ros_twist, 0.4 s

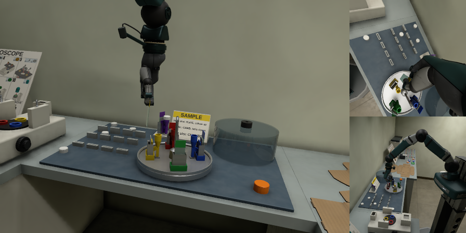R 489 -276 166, -60 -2 -80, 80 3 -60, 0, tips 16 46 117, 21 42 64, 5 45 116. Base. Camera -186 -270 313, 96 -12 -26, -10 -99 7

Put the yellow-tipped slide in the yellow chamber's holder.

twist: {linear: {x: -0.012, y: -0.005, z: -0.006}, angular: {x: 0.00, y: 0.01, z: -0.06}}
gripper: {position: 0.000}
thumb: {thumb_x: 0.000, thumb_y: 0.000, thumb_z: 0.000}
index: {index_x: 0.000, index_y: 0.000, index_z: 0.000}
middle: {middle_x: 0.000, middle_y: 0.000, middle_z: 0.000}
cmd_vel: {linear: {x: 0.000, y: 0.000}, angular: {z: 0.000}}
